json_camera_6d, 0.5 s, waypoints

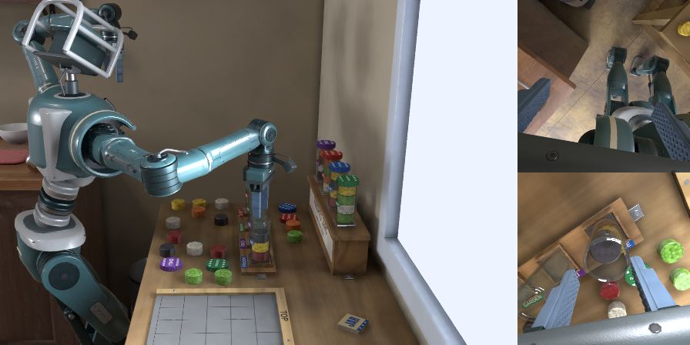R 4 95 1643, -2 95 32, -29 30 -91, 56. L -493 -327 2111, -2 95 31, 52 27 -81, 110. Base. Camera 761, 2 -95 -31
{"right": {"position": [0.004, 0.095, 1.643], "rotation": [0.957, 0.107, -0.271, -0.291, 0.299, -0.909], "gripper": 0.056}, "left": {"position": [-0.493, -0.327, 2.111], "rotation": [0.853, -0.146, 0.501, 0.522, 0.272, -0.809], "gripper": 0.110}, "base": [0.000, 0.000, 0.000]}

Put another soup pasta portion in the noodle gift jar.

{"right": {"position": [-0.081, 0.048, 1.763], "rotation": [0.971, 0.092, -0.219, -0.237, 0.306, -0.922], "gripper": 0.056}, "left": {"position": [-0.493, -0.327, 2.111], "rotation": [0.853, -0.146, 0.501, 0.522, 0.272, -0.809], "gripper": 0.110}, "base": [0.000, 0.000, 0.000]}
